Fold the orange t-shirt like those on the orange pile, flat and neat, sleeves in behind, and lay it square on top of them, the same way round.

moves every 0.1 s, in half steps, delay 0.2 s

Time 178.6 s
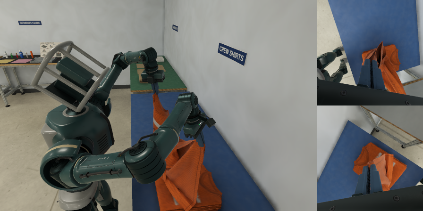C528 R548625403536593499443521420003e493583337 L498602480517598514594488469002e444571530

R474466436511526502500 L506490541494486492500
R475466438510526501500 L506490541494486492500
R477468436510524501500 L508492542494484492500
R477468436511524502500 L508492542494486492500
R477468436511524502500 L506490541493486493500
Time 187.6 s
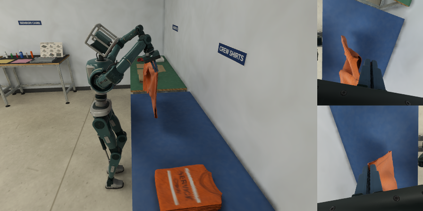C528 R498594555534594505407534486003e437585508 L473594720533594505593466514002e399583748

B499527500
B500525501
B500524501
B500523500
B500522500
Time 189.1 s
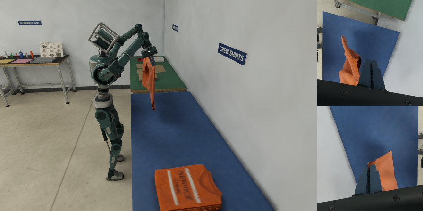C528 R492594590534594505407534486003e432585542 L468594755533594505593466514002e393583782

B500506500
B500504500
hold
hold
hold
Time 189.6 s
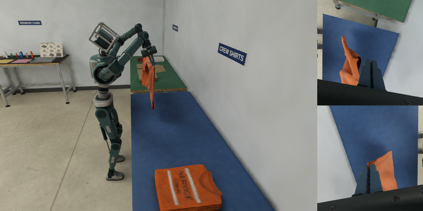C528 R492594594534594505407534486003e432585545 L467594758533594505593466514002e393583785

hold
hold
hold
hold
hold
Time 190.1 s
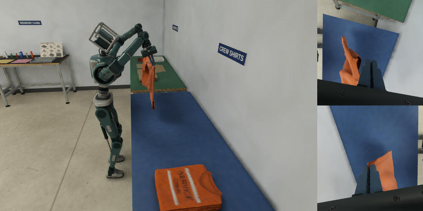C528 R492594594534594505407534486003e432585545 L467594758533594505593466514002e393583785

hold
hold
hold
hold
hold
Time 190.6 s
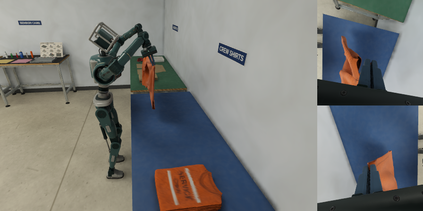C528 R492594594534594505407534486003e432585545 L467594758533594505593466514002e392583785

hold
hold
hold
hold
hold
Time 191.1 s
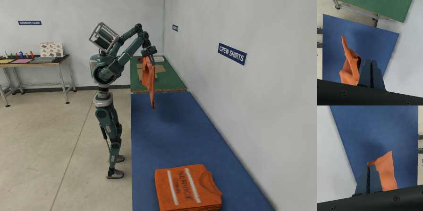C528 R492594594534594505407534486003e432585545 L467594758533594505593466514002e392583785

R531500504501500496500 L533500511501500496500
R564502509501502490500 L566502522501500490500
R580504513501502487500 L585504528502500489500
R580504513501502487500 L585504528504500487500
R577500510501500487500 L581502527502502486500
R576500509502500486500 L579500525502502486500e533494484
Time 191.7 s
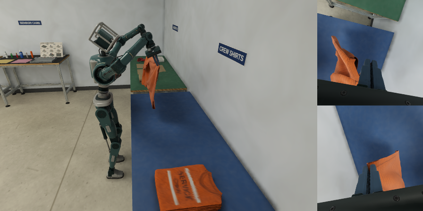C528 R500594595537593505408538487003e436584549 L476594761537593505592463514002e398582784

R577500510502502486500 L581500527502500486500e536492481
R580504510502502486500 L584502527504500487500e540496479
R588510512502500486500 L591508525503500484500e547502478
R600514511502500483500 L599514521503500481500e552506474
R605518511502500483500 L603518520503500481500e556508470
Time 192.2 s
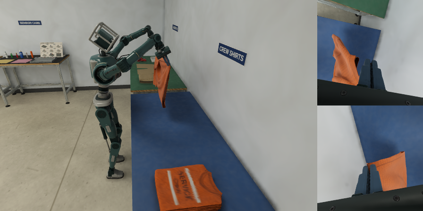C528 R523595598548587506413549488003e444583556 L500595768548588506587452512002e408581779

R605518511502500483500 L604518518505500483500
R604518510502500483500 L604516518505498483500
R594520509502500483500 L593520516503498484500
R543534503 L542534510
R486548495e483518453 L485548502
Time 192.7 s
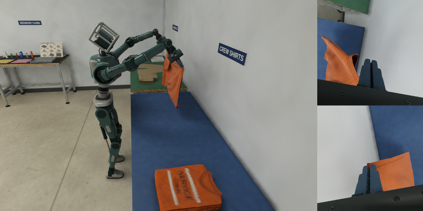C528 R550599602559580508421560489003e455586569 L527600773560580508579440510002e424584769

R451554489e466516430 L450552496499500499500
R444556490501500501500e467520435 L443554492
R440568489500500506500 L440566492499500504500
R433576488500500508500 L433576491498500509500
R424578489499500510500 L424578489498500509500
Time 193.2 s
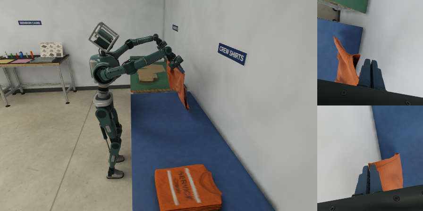C528 R549612601563577508424564490003e452591561 L526612773563577509577436510002e419589776

R421576489499500510500 L420576487498500509500
R421578489498500509500 L421578489498500509500
R423578487499500507500 L423578490498500509500
R423578487500500508500 L423578490498500509500e442530526
R423578487499500510500 L421578489499500510500
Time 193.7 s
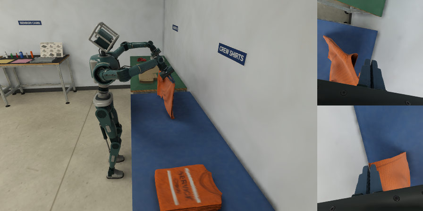C528 R530632599557582507419558489003e442599547 L507632771557581508581442511002e404598788

R423578487499500510500 L423576487499500510500
R423578490499500510500 L424578489498498509500
R423578490500500508500 L424578489498498509500
R424576489499500507500 L421578489498500509500
R424576489498500509500 L423576487499500507500
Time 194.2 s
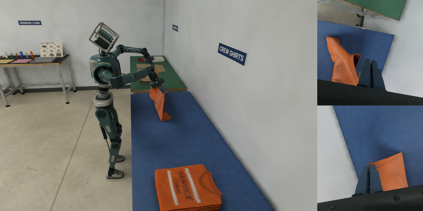C528 R511653596551586507415552488003e431608537 L488653768551586507585448511002e390607793

R424576489499500510500 L424576489499500507500
R424578489499502510500 L426578490499500510500
R426576490499502507500 L426576490499500510500
R426576490499500507500 L426576490498500509500
R426576490499500510500 L426576490499500507500
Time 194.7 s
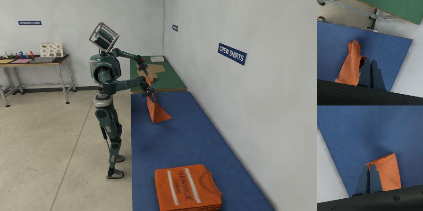C528 R491674593545589506412545488003e420616531 L467674765545589506588455512002e375616795

R436576491 L436576491499500507500
R449578492499500507500 L447576493499500507500
R453578493499500507500 L454576494499500507500
R453578493499500507500 L454578494499500507500
R453576493499500507500 L453578496499500507500
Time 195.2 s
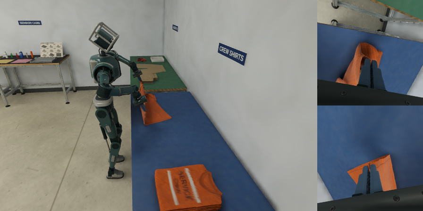C528 R474692591540592505409540488003e412620529 L451692763540592505591460512002e365621794

R456576493499500507500 L453578496499498507500
R464578495500500506500 L464578495500500506500
R473580497500500506500 L473578497500500506500
R477580498500498506500e532530515 L477578498500500506500e550514502
R480574498499500504500e525536514 L479574497500500506500e540528498
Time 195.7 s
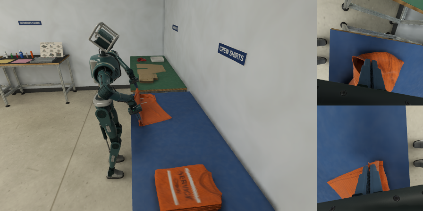C528 R462715589534594504407534488003e416623530 L438716762534594505593466513002e369621795

R487546496 L487546496
R494516500500500503500 L493520499499500501500
R500500500
hold
L499500499
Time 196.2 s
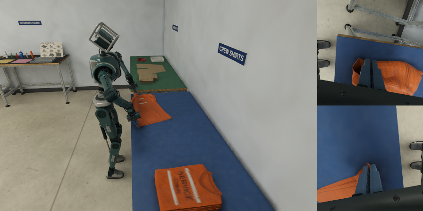C528 R458730589531595504406531488003e421629533 L435730761531595504594469513002e377625795

hold
hold
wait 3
B508500499
B522500498
B534500497
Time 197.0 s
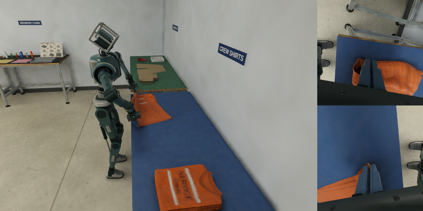C528 R458730589530595504406531488003e421629533 L435730761531595504594469513002e377625795

B536500497
B526500498
hold
hold
hold
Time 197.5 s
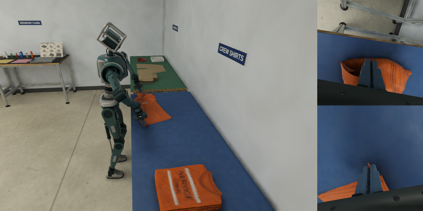C528 R473730590530595504405530488003e434629534 L451730763530595504594469512002e393625797

hold
R501502501500500500500
hold
hold
hold
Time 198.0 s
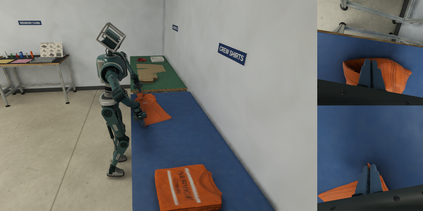C528 R471730590531595504406531488003e434629534 L450730763531595504594469512002e392625797

hold
hold
hold
R514464502 L514464502
R530428505 L529428504
R537412506501500499500 L534412504501500499500
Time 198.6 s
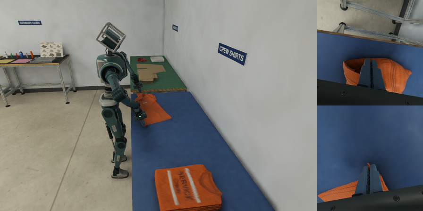C528 R471730590531595504406531488003e434629534 L450730763531595504594469512002e392625797

R537414506500500497500 L534414504500500497500
R537414506 L534414507
R534414507 L534414507501498499500
R536414505 L536414505
R537414506500500497500 L536414505
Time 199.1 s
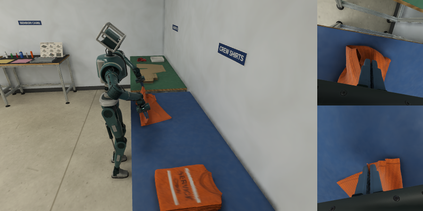C528 R480709591532595504406532488003e429623531 L458708764532595504594468512002e384620797

R537414506 L536414505499500499500
R536414505 L533414505
R537414506 L533414505
R537414506501498499500 L536414505501498499500
R536416505501500496500 L536416505501498496500
